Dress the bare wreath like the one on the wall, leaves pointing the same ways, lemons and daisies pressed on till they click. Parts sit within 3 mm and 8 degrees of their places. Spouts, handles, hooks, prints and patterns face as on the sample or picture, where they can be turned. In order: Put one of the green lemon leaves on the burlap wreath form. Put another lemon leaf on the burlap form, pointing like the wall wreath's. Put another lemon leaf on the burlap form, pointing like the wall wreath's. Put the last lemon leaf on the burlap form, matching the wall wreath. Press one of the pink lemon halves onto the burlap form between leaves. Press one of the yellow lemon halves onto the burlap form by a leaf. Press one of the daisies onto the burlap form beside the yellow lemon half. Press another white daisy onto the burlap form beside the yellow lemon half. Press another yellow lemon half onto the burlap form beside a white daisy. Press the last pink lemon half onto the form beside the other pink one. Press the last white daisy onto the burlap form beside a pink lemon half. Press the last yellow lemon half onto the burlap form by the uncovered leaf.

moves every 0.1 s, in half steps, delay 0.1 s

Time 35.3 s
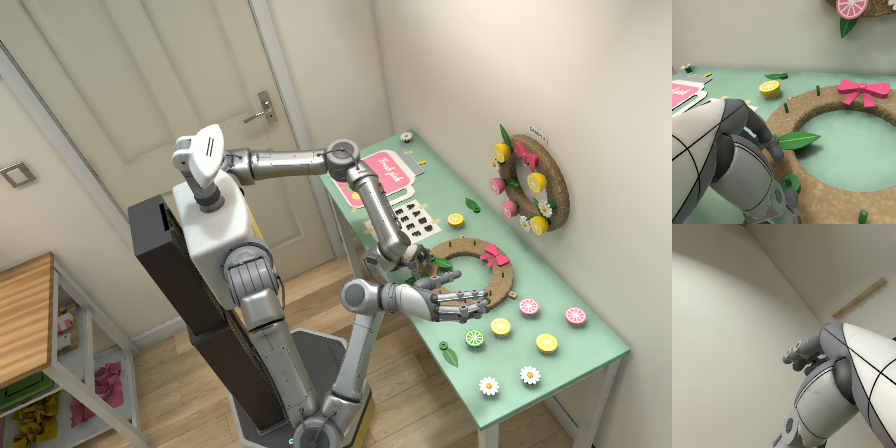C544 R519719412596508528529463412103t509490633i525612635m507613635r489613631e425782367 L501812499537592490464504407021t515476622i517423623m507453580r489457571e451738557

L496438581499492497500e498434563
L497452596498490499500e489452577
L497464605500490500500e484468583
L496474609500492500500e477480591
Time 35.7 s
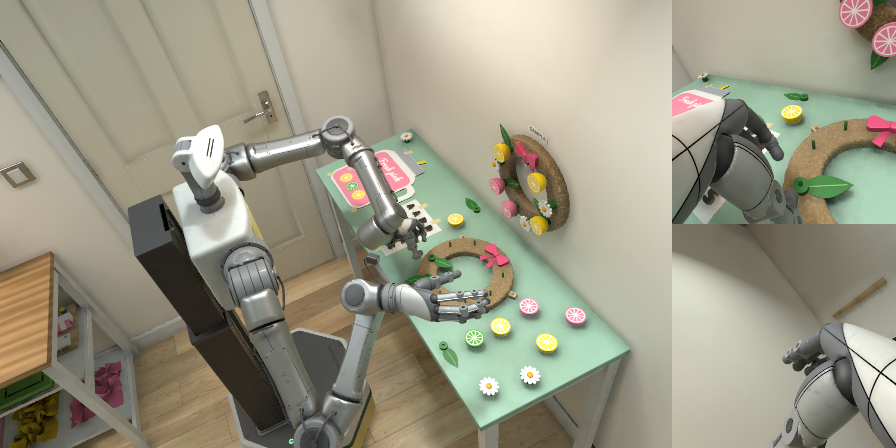C544 R519719412596508528529463412103t509490633i525612635m507613635r489613631e426782367 L500799515539592491470503405021t515476622i517423623m507453580r489457571e450725571

L495484611500492500500e473484586
Re500500500 L495488611498490499500e469486584
L496490609499490497500
L496492609501492498500
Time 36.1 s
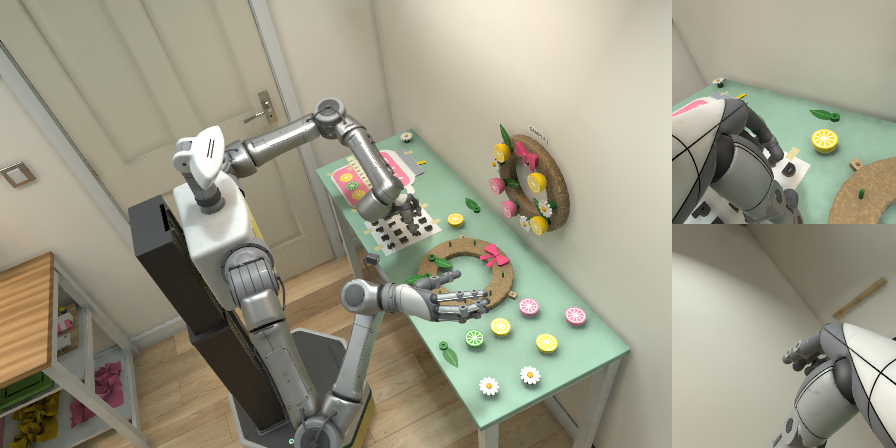C544 R519719412596508528529464412103t509490633i525612635m507613635r489613631e426782367 L500795538540591493476502403021t515476622i517423623m507453580r489457571e444721591

L495498611500492500500
L498496610498492499500
L496498609499490497500
L495500611501490498500
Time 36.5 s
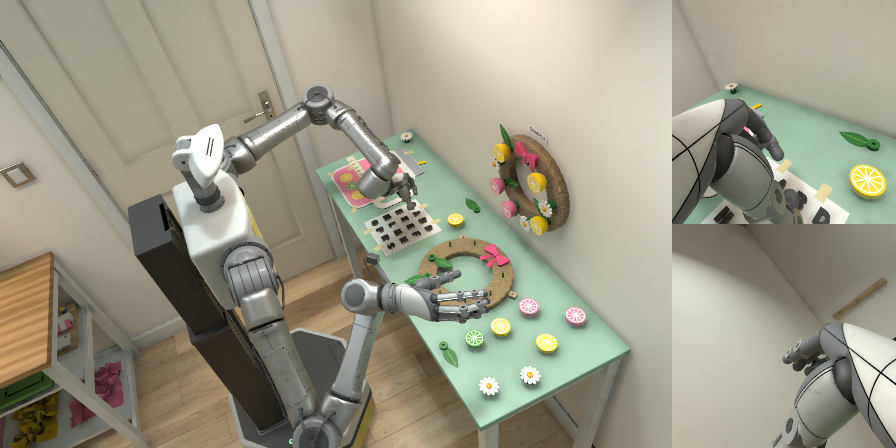C544 R519718412596508528529463412103t509490633i525612635m507613635r489613631e425782367 L500794562541591494482502402021t515476622i517423623m507453580r489457571e435718608

L495502611500492500500
L495502611498492499500
L496502609499492497500
L496504609501492498500
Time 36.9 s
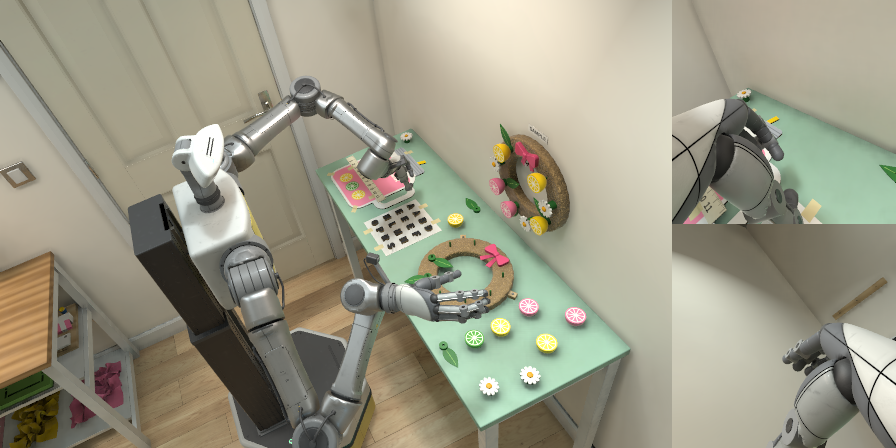C544 R519718412596508528529463412103t509490633i525612635m507613635r489613631e425782367 L500794586542591496488501401021t515476622i517423623m507453580r489457571e423717621

L495504608501490498500
L494504610499490497500
L494506610499492497500
L496508609499492497500
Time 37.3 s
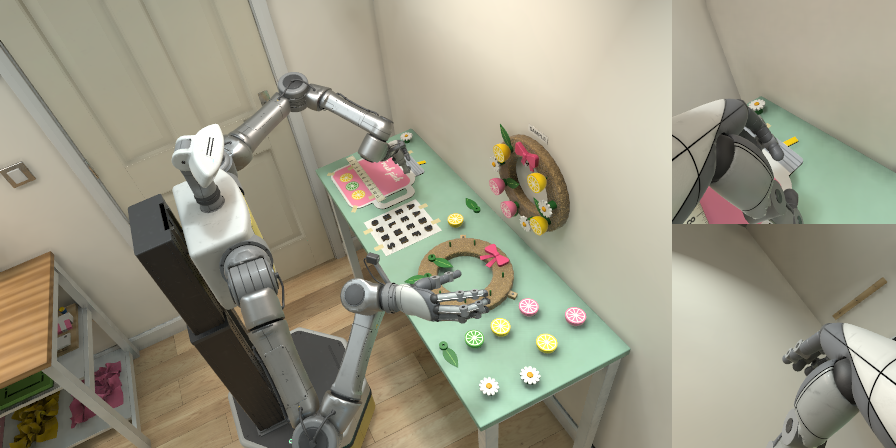C544 R519718412596508528529463412103t509490633i525612635m507613635r489613631e425782367 L500796610543590499495501400021t515476622i517423623m507453580r489457571e413717631

L496506609499492497500
L496506609499492497500
L495506611499490497500
L494508610501490498500
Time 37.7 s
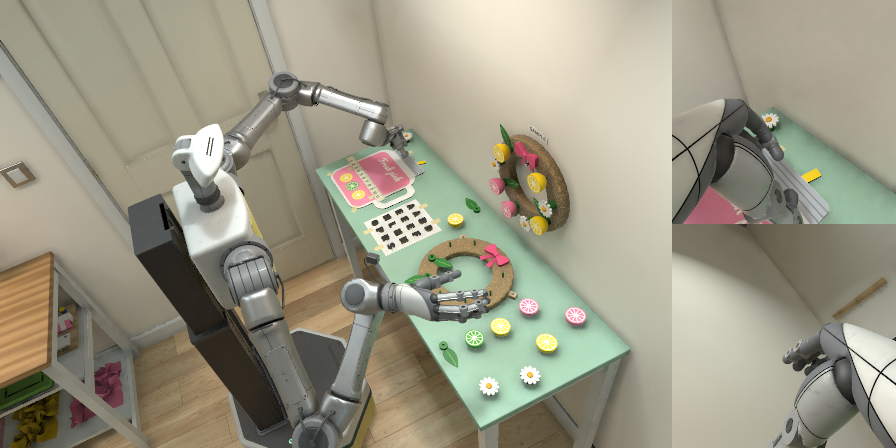C544 R519718412596508528529463412103t509490633i525612635m507613635r489613631e425782367 L500797633544590501501500400021t515476622i517423623m507453580r489457571e404718637

L495510608501492498500
L497508607499492497500
L497510607500492496500
L495508599500492496500
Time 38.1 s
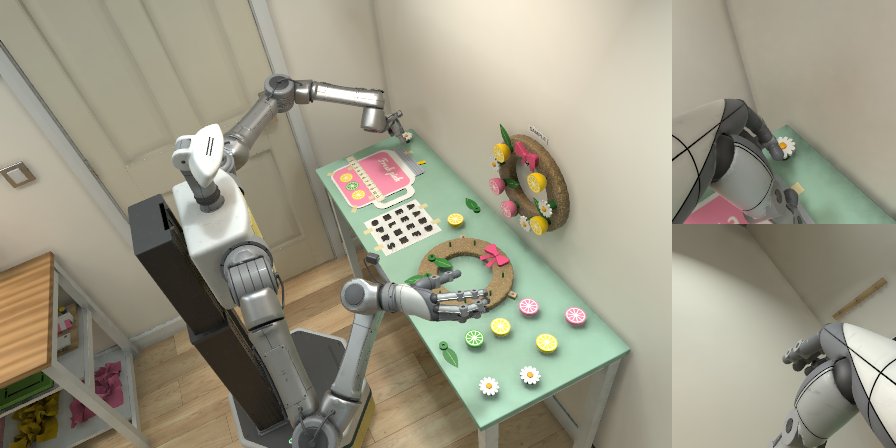C544 R519718412596508528529463412103t509490633i525612635m507613635r489613631e425782367 L499800657545589503507500400021t515476622i517423623m507453580r489457571e399721640

L496508590501490498500
L498506571501492498500
L499504546501494498500
L499500525
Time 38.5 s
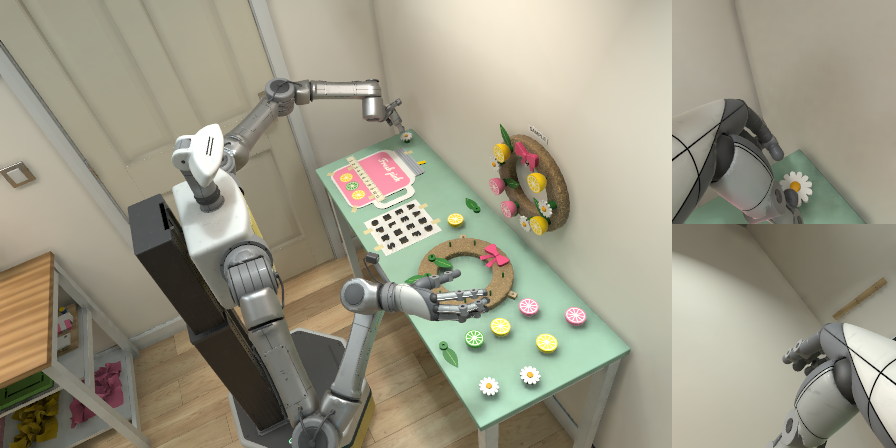C544 R519718412596508528529463412103t509490633i525612635m507613635r489613631e425782367 L499802677546589506513500401021t515476622i517423623m507453580r489457571e398725640

L499498509501498498500
L497498501
hold
hold
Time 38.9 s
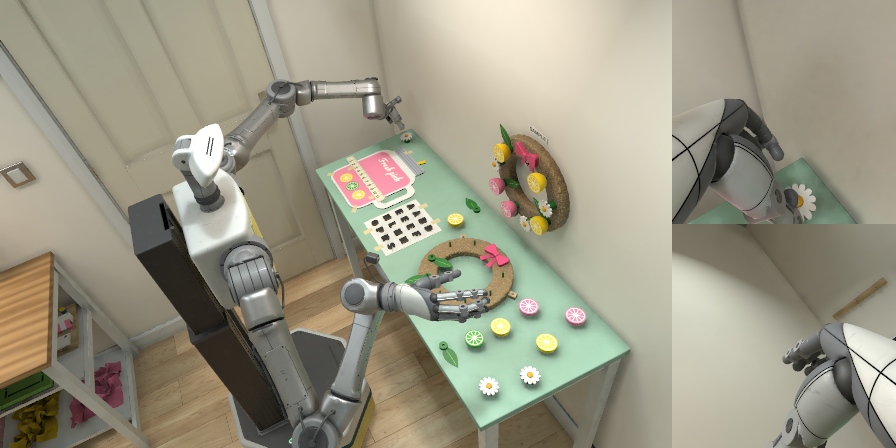C544 R519718412596508528529463412103t509490633i525612635m507613635r489613631e425782367 L499802681546588507515500401021t515476622i517423623m507453580r489457571e399726640

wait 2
L499498497
hold
L499498497
hold
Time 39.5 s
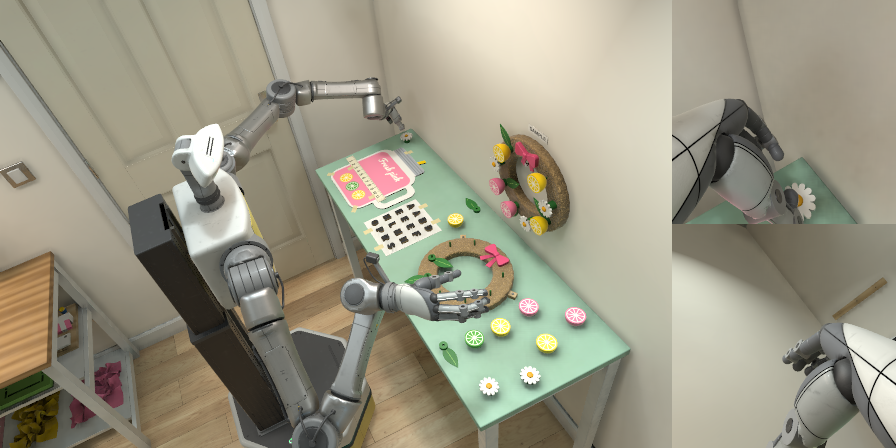C544 R519718412596508528529463412103t509490633i525612635m507613635r489613631e425782367 L499802680546588507515500401021t515476622i517423623m507453580r489457571e399726640

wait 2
Ri499500500m500493500r500499500
Ri496500500m499472494r499479500
Ri493500500m499446474r499445485
Ri493500499m500446451r500438458
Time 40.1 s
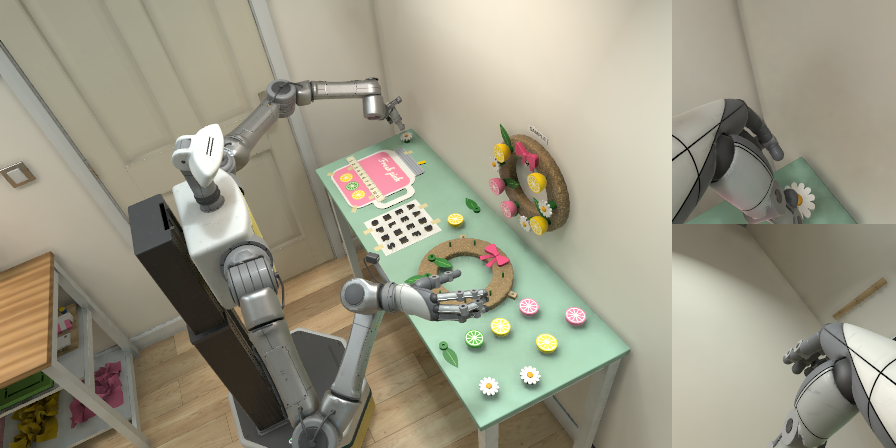C544 R519718412596508528529463412100t509490633i523612635m506601634r488607632e425782367 L499802680546588507515500401021t515476622i517423623m507453580r489457571e399726640

Rm501469458r501458444
Ri498502499m501491478r502486459
Rm501498492
Rm500499494r501500495
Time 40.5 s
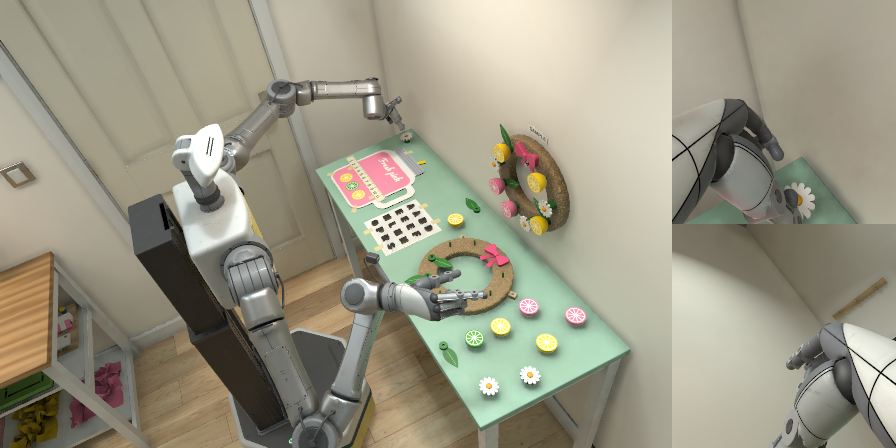C544 R519718412596508528529463412072t509490633i517608635m506548586r489543577e425782367 L499802680546588507515500401021t515476622i517423623m507453580r489457571e399726640

Rr500500498
R500498504498500499500m500500498
R505496512494498499500e512504507
R513494526486494496500e520508514
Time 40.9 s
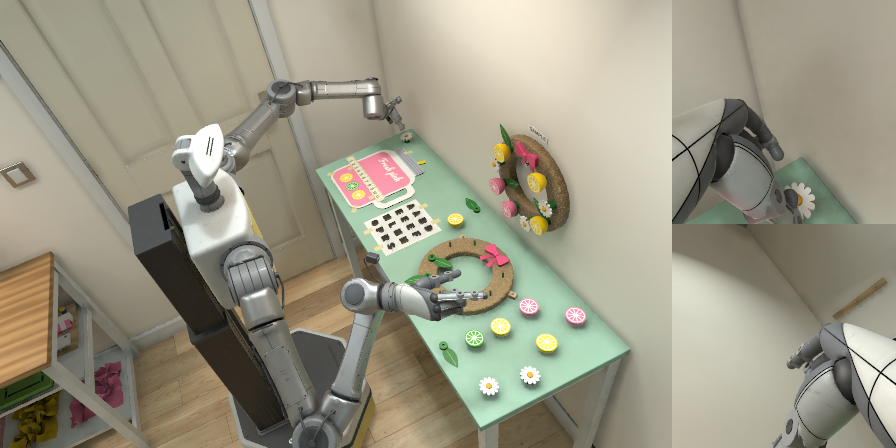C544 R519718412596508528529463412072t509490633i516609635m507547580r489543572e425782367 L499802680546588507515500401021t515476622i517423623m507453580r489457571e399726640

R520492544476490493500e528510519
R526490562468488491500e536512526
R531488578460486488500e545514534
R532486600451484485500e555514541
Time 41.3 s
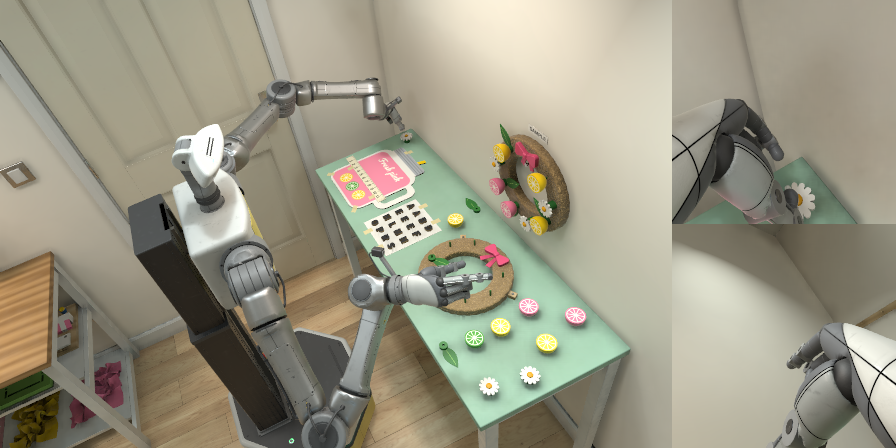C544 R524717422594509533532448421072t509490633i516609635m507547580r489543571e431784371 L499802680546588507515500401021t515476622i517423623m507453580r489457571e399726640

R531486620442484480500e562514548
R527486643433482472500e568510558
R520486667424482464500e574506564
R509490691416482458500e579500572
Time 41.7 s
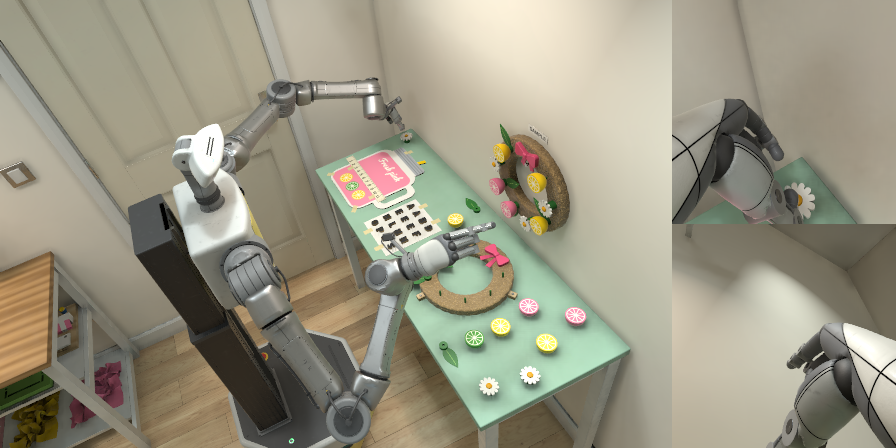C544 R531715447592511538529416454072t509490633i516609635m507547580r489543571e444786381 L499802680546588507515500401021t515476622i517423623m507453580r489457571e399726640

R494496712408482448500e583492579
R475504729403482436500e585482585
R454516740398482424500e587470588
R431534747394480412500e588460596
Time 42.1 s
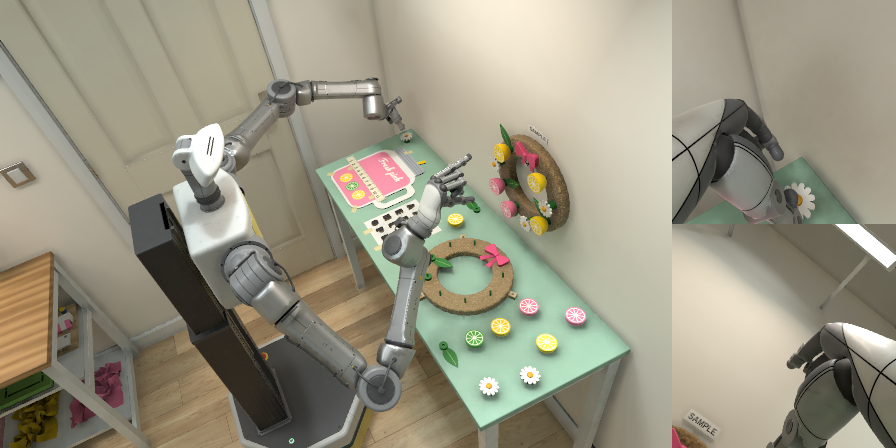C544 R531714492591504542495402519072t509490633i516609635m507547580r489543571e462785397 L499802680546588507515500401021t515476622i517423623m507453580r489457571e399726640

R415556744394478401500
R404580731396476388500
R398606709397472379500
R404630680398466373500e560424612
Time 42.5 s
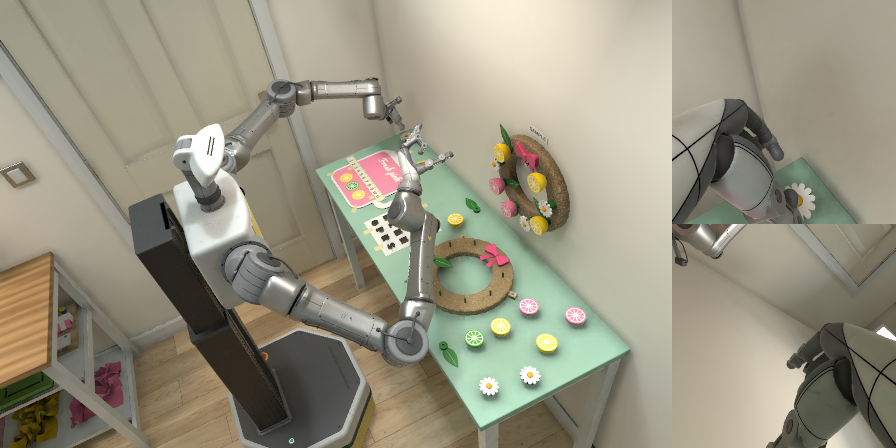C544 R515725545578479559438468571072t509490633i516609635m507547580r489543571e480773417 L499802680546588507515500401021t515476622i517423623m507453580r489457571e399726640

R419646645400460370500
R436654609404454372500
R457650572408450384500
R480636542412450393500e523392604
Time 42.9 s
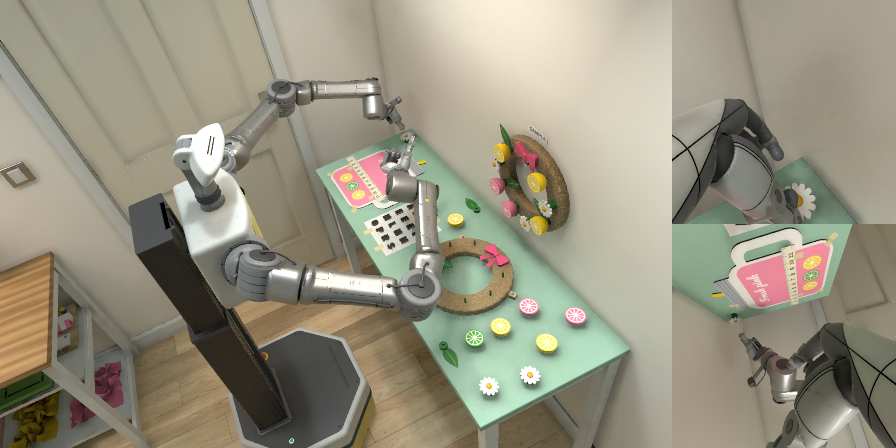C544 R496755579533478592447576537072t509490633i516609635m507547580r489543571e492755440 L499802680546588507515500401021t515476622i517423623m507453580r489457571e399726640

R508616514414450401500e512390602
R537592489416452409500e501394598
R559568467417458416500e492402588
R578540453420464423500e485406581
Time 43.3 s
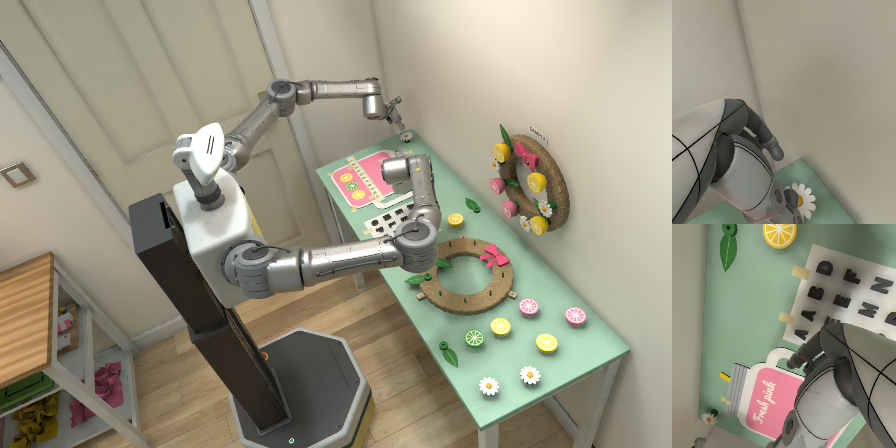C544 R496784584497529596517594472072t509490633i516609635m507547580r489543571e495733459 L499802680546588507515500401021t515476622i517423623m507453580r489457571e399726640

R589512448425470430500e479414571
R591486444431476439500e477426563
R584468445438484447500e475434555
R573458450446490457500
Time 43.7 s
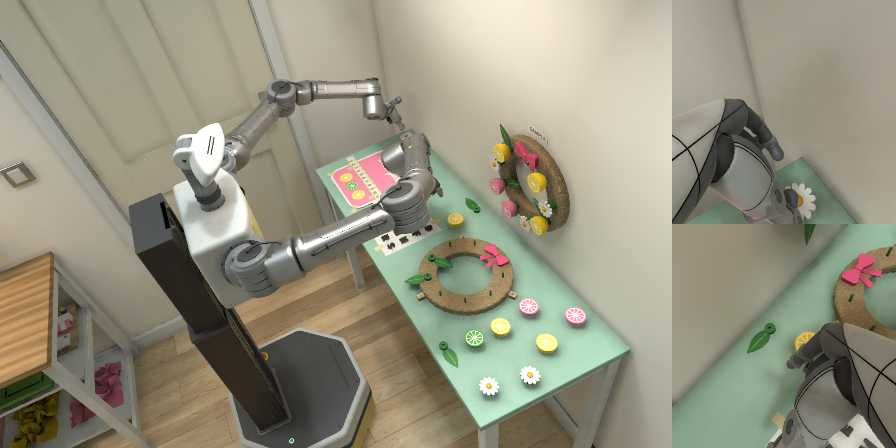C544 R515790572505576565567546442072t509490633i516609635m507547580r489543571e491714473 L499803680546588507515500401021t515476622i517423623m507453580r489457571e398726640

R562454458456494465500
R548458466465496473500
R534466474474500480500
R519478483484500488500
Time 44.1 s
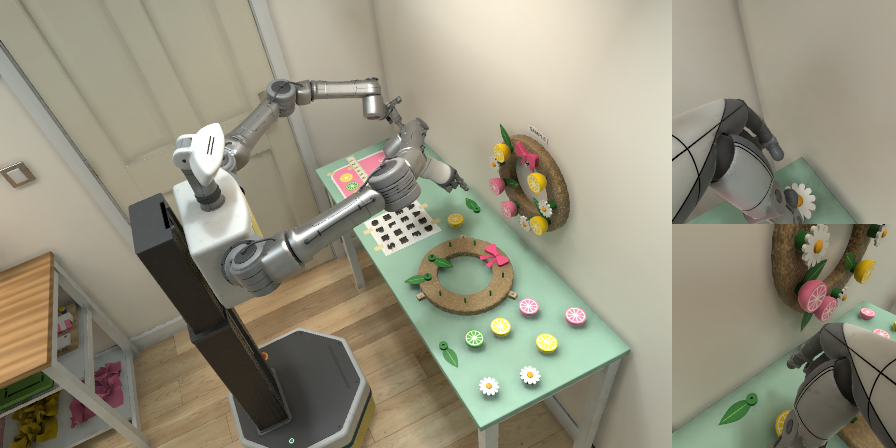C544 R530782561524590537578505438072t509490633i516609635m507547580r489543571e487703479 L499802680546588507515500401021t515476622i517423623m507453580r489457571e399726640

hold
R499498497
hold
hold
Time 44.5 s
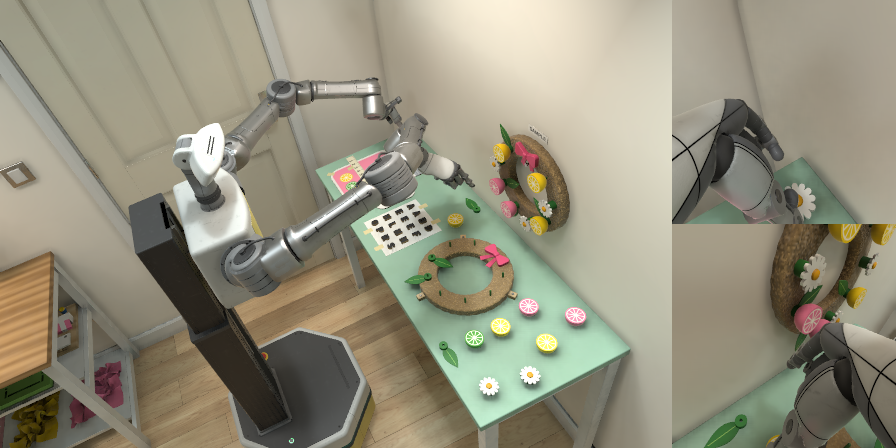C544 R533779559529591531578496438072t509490633i516609635m507547580r489543571e486701481 L499802680546588507515500401021t515476622i517423623m507453580r489457571e399726640

hold
hold
R498498496
R496498495
hold
R498498496
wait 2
R504512500500502500500t501505501i500498501
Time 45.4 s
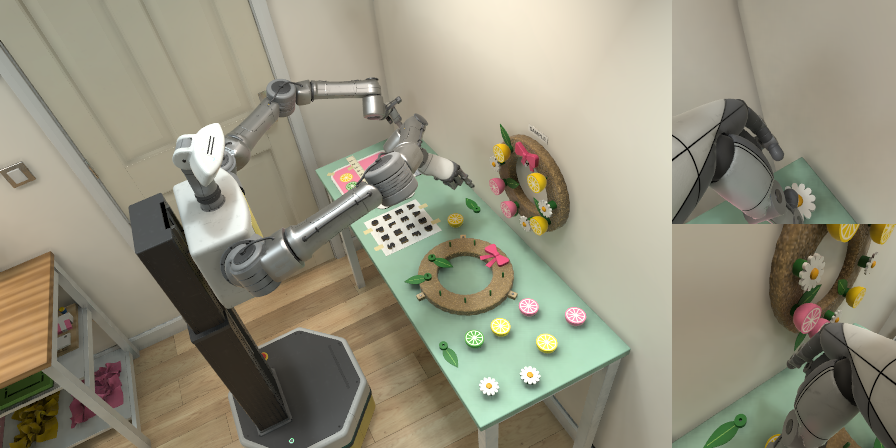C544 R532779559529591531578496438072t509490633i516609635m507547580r489543571e486701481 L499802680546588507515500401021t515476622i517423623m507453580r489457571e399726640

R512530503t501508501i500495500
R522550506500502500500t502510500i500492500
R530564508501504498500t502510500i500491500
R533578510501504498500t502510499i500491499
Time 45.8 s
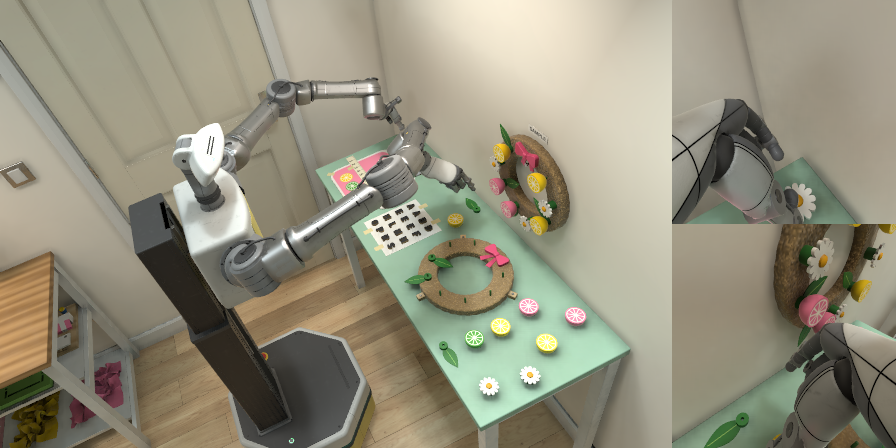C544 R535785560529591530577496437060t510498634i516603636m507547580r489543571e486706484 L499802680546588507515500401021t515476622i517423623m507453580r489457571e399726640

R535582511501504498500t502510496i500490496
R535584511501504498500t503510492i500490492
R533582510501504498500t503510490i500490490
R527574509t502509492i500491492
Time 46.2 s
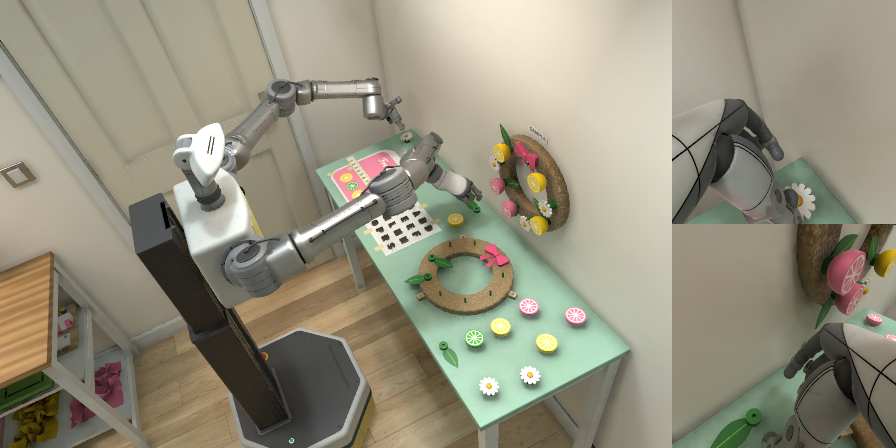C544 R543803563530591529575496434039t513512630i517589631m507547580r489543571e485721491 L499802680546588507515500401021t515476622i517423623m507453580r489457571e399726640

R522562506501504498500t502509496i500494496
R512544503t500505502i501494500m500500499r500500499
R504528500t499495503i500499500m500500501r500501500
R502512497t499496499i500497500m500500501r500500501
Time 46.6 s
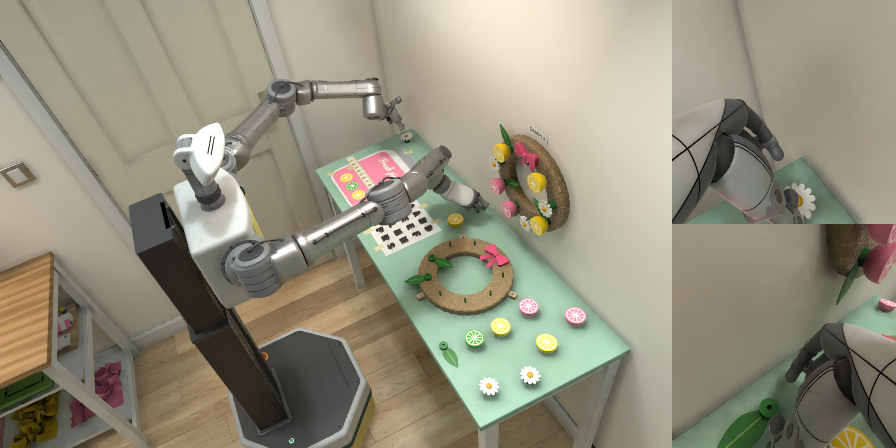C544 R548817565531591528574496432024t515523623i517579624m507547580r489543571e481734497 L499802680546588507515500401021t515476622i517423623m507453580r489457571e398726640

Rt500500497r500500501
Rt501503498
Rt501504500m500500499
Rt500504500i501496499r500500499
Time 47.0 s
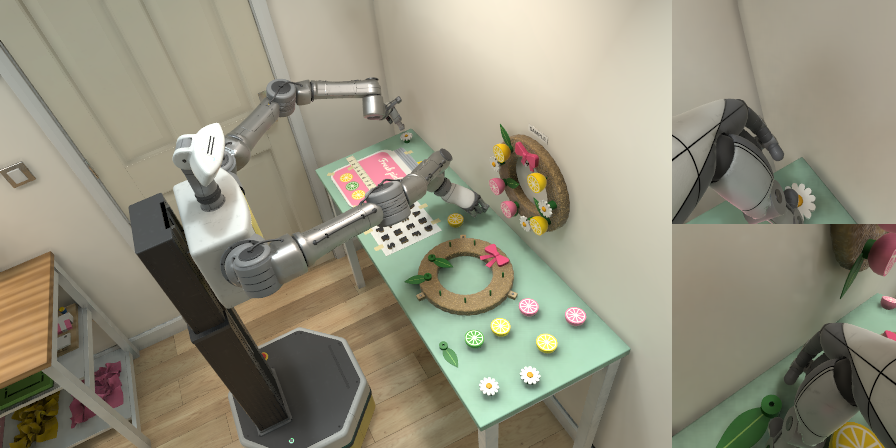C544 R549819565531591528574496432025t515521622i517577624m507547581r489543572e480736498 L499802680546588507515500401021t515476622i517423623m507453580r489457571e398726640

Rt501514497i502486495m500500497r500500497
R499496497t500502500i500501500m500500501r500500499
Rm500500501r500500501
Rt499495501
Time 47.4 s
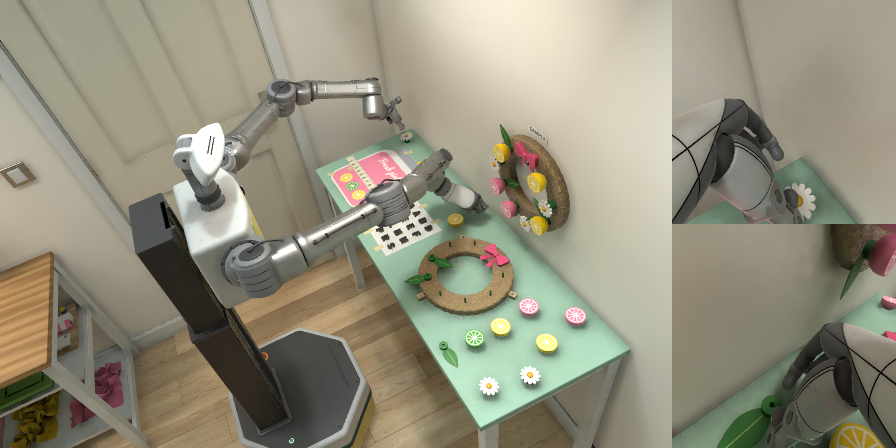C544 R549819565531591528574496432015t516528622i518572622m507547580r489543570e480736498 L499802680546588507515500401021t515476622i517423623m507453580r489457571e398726640

hold
hold
hold
R500504500502502501500
R502512501502502504500
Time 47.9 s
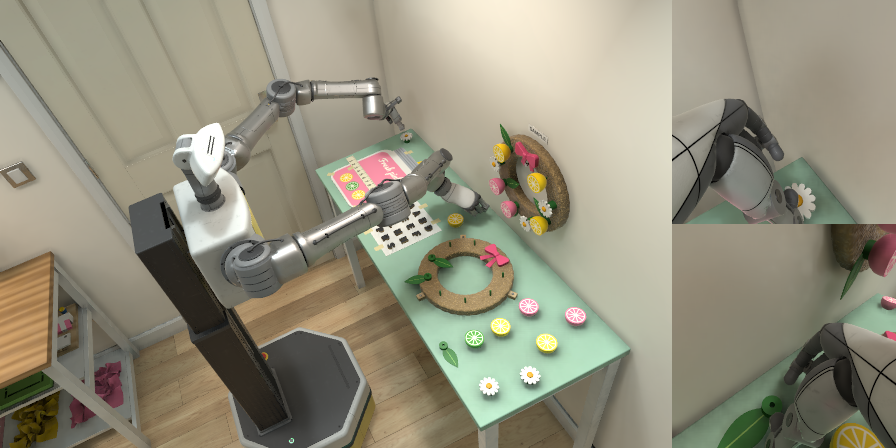C544 R549819565531591528573496432020t515525622i517576623m507547580r489543571e480736498 L499802680546588507515500401021t515476622i517423623m507453580r489457571e398726640

R505520503504500505500
R507520504504500505500t500502500i500498500
R502516504503500502500t501505500i501495500
R500510500t501509500i501492500
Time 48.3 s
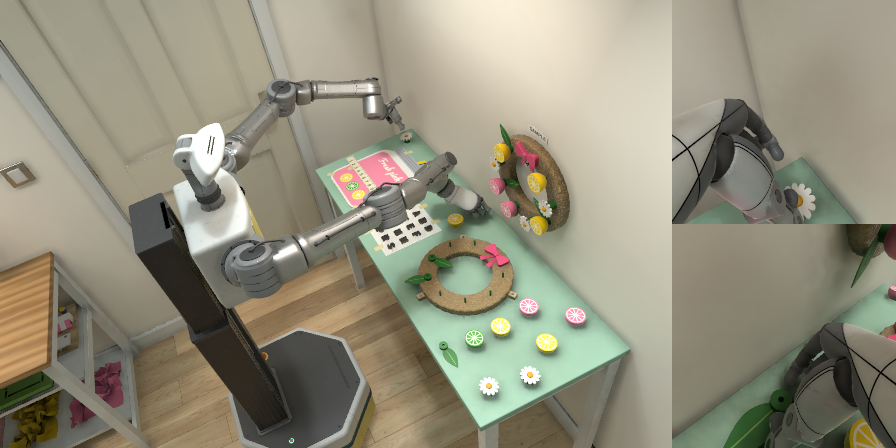C544 R551824567528591530573500432019t516526622i517575624m507547580r489543571e478741500 L499802680546588507515500401021t515476622i517423623m507453580r489457571e398726640

Rt501505500i501495500
Rt501504501i500498500
R499502497t501504501i500501500
Rt500501500i500497499m500500499r500500499
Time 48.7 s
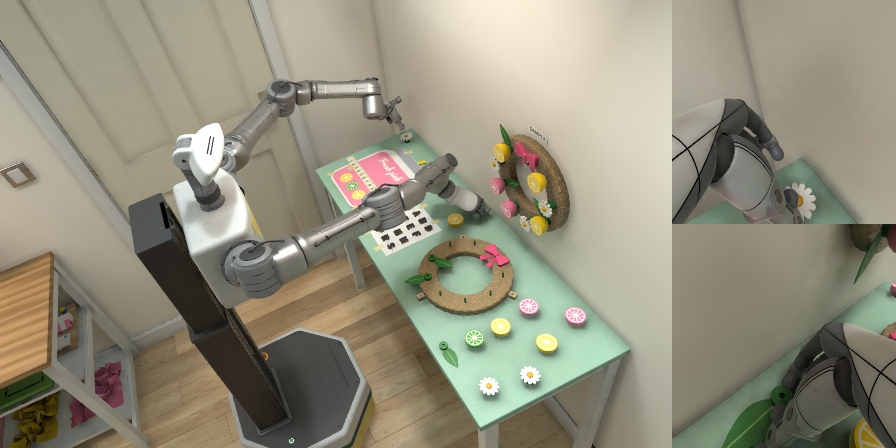C544 R551825567528591531573500432009t517533622i518570624m507547580r489543571e477743501 L499802680546588507515500401021t515476622i517423623m507453580r489457571e399726640

R498500496t500503499i501493497m500500497r500500497
Rt500504498i501490496m500500496
R496496495t500505499i501492497r500500497
R495484493500506500500t500506499i501493498m500500497r500500497
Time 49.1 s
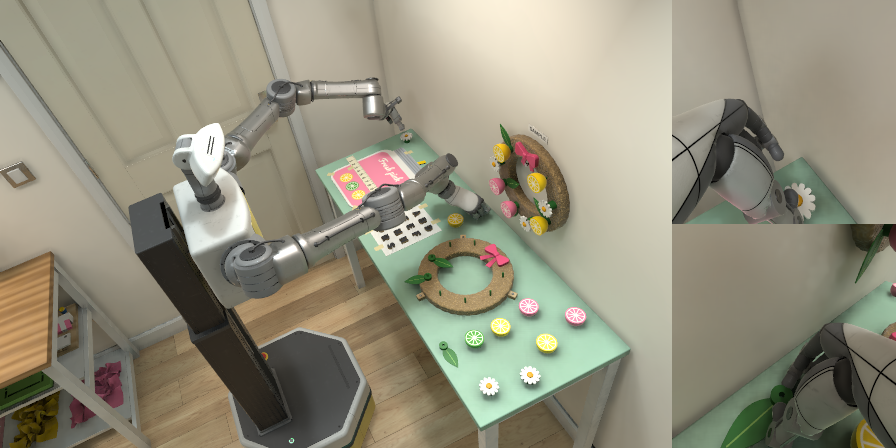C544 R551825567528591531573500432007t517534621i518568623m507547577r489544569e477743501 L499803680546588507515500401021t515476622i517423623m507453580r489457571e399726640

R495470485500512500500t500505499i501495498m500500497r500500497
R490462466500524500500t500503500i501497500m500500497r500500497
R484460444500532500500i500498500m500500497r500501497
R481462426500536500500t500503499i500497499m500500497
